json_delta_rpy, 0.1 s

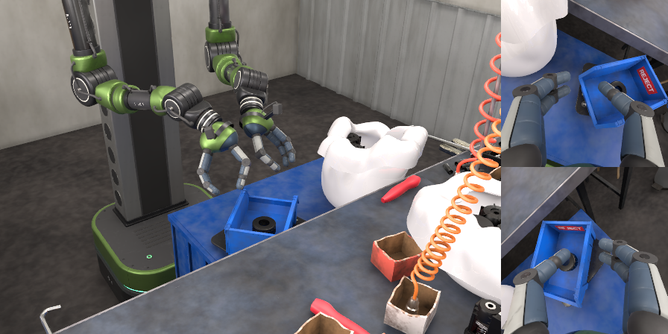R 621 -97 153, 64 -23 -73, -54 -81 -22, 42, tips 0 -30 145, 12 29 146, -12 29 147. L 604 75 152, 71 15 -69, 33 -93 13, 41, tips 0 29 146, 12 -29 147, -12 -29 146. Camera 1487 -622 800, -71 49 -51, 57 82 0

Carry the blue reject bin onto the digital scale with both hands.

{"right": {"position": {"x": -3.8, "y": 0.0, "z": 3.8}, "rotation": {"roll": -0.1, "pitch": -0.6, "yaw": -0.2}}, "left": {"position": {"x": -3.9, "y": 0.6, "z": 4.0}, "rotation": {"roll": 0.0, "pitch": -0.3, "yaw": 0.0}}}
